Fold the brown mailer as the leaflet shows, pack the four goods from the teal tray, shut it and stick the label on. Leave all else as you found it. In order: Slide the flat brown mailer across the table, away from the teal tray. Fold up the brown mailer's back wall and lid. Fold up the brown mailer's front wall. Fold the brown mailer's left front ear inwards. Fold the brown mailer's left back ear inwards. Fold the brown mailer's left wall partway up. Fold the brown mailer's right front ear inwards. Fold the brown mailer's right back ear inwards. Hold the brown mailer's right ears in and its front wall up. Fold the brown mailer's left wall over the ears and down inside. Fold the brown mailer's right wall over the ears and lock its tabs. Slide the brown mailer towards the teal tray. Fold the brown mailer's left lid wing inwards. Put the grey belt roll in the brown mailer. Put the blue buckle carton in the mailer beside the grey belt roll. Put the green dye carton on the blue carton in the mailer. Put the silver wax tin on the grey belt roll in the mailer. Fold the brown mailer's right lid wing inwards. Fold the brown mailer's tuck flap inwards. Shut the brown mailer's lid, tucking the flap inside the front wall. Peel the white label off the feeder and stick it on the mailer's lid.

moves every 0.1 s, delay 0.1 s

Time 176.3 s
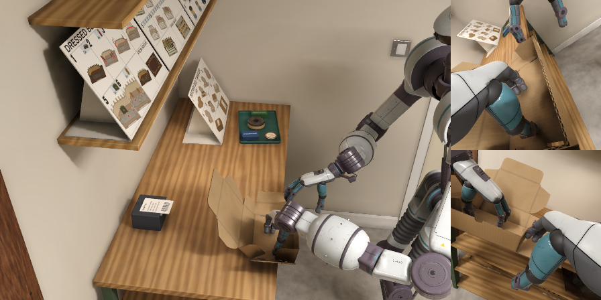C535 R578815606472593477404474511099t522498653i530617655m506618654e671799716 L546822568479598501508503400083t520495653i529391654m506392654e646766474

R506510464e498513468 Lt502498501m500499500
R512514467e504512472 Li501500500
R512513475i501499500e506509480
R507508487 Lt502499500
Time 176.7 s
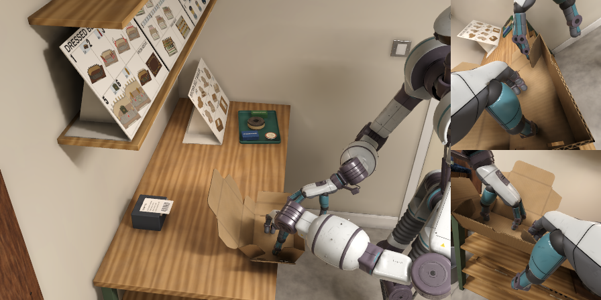C535 R580818592472593477404474512101t522498653i529620654m506618654e669804704 L547822568479598501508503400083t520494653i529391655m506391654e645766474

hold
Ri500499500 L500510500
hold
Ri500498500
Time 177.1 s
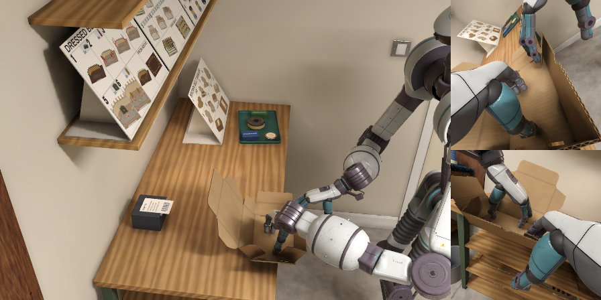C535 R582820589472593477404474511100t522498653i530619654m506618654e670805701 L546822568479598501508503400083t520495653i529391655m506391654e645766474

hold
R499502500
hold
Ri500499501
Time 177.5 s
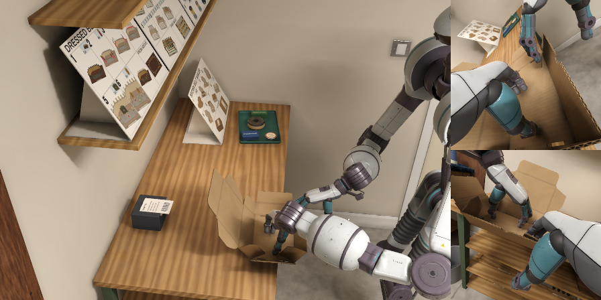C535 R582820589472593477404474511100t522498653i530618654m506618654e670805701 L546822568479598501508503400083t520495653i529391655m506391654e645766474

R499501499
hold
hold
R499501500
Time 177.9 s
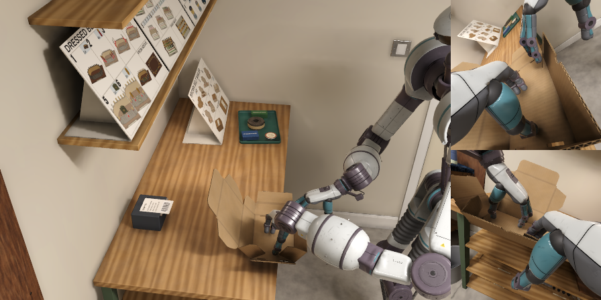C535 R582821589472593477404474511100t522498653i530618655m506618654e670805701 L546822568479598501508503400083t520495653i529391655m506391654e645766474

R497498506
R492490519
R490485533i500500499e497488528
R496486541e502485537
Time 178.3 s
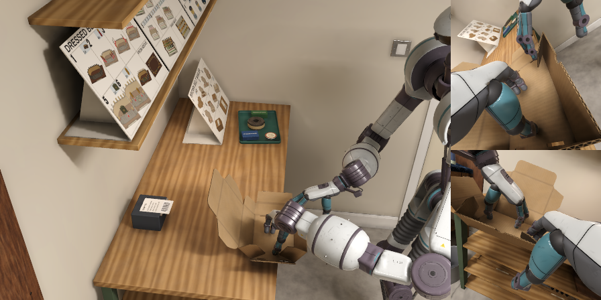C535 R580817596472593477404474511099t522498653i530617655m506618654e670803707 L546822568479598501508503400083t520495653i529391655m506391654e645766474

R501492542499500498500e507484540
R497496540498500496500i500501500e506482538
R485497538497500493500e497479534
R473496537496500490500e488477530
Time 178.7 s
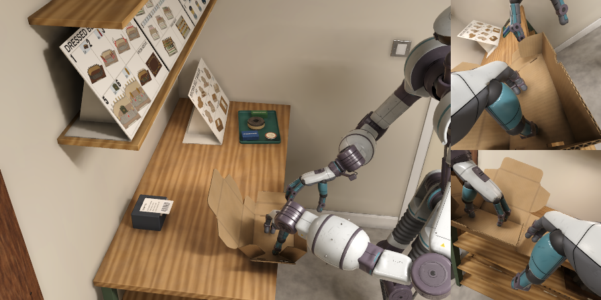C535 R580815610475594475403477512100t522498653i530618654m506618654e672798719 L547822568479598501508503400083t520495653i529391655m506391654e645767474

R466497536495500488500e482476527
R464497535495500487500
R462497532495500488500
R459497524495501489500
